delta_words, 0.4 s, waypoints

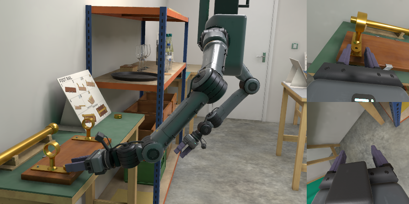R 177 710 1867, -68 72 -13, 46 55 70, 79. L -265 468 1089, -95 26 18, 18 0 98, 41. Base. Camera 1367, 1 21 98, 100 -3 0

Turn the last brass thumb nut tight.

R left 2 up 1 away 2 tipaway 0 L left 1 away 5 tipaway 0 B500500500
